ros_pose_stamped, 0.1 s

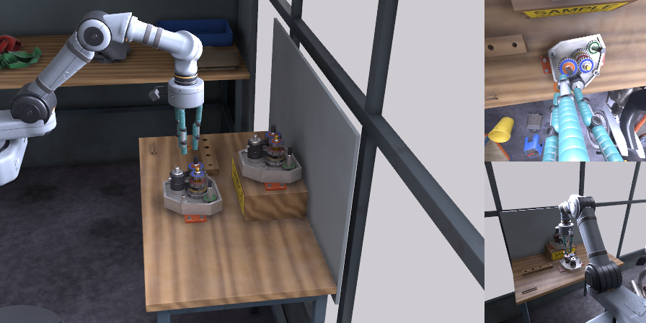R 634 -37 165, -1 -2 -100, 60 -80 1, 32. Base. Camera 519 -1633 1020, 15 86 -49, 99 -16 2
pose: {position: {x: 0.6337, y: -0.0372, z: 0.1648}, orientation: {x: 0.948, y: 0.317, z: -0.009, w: 0.008}}
gripper: {position: 0.0322}
base: {forward: 0.0000, left: 0.0000, turn_left: 0.000}

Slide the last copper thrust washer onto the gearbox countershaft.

pose: {position: {x: 0.6467, y: -0.0837, z: 0.1708}, orientation: {x: 0.948, y: 0.317, z: 0.008, w: -0.008}}
gripper: {position: 0.0250}
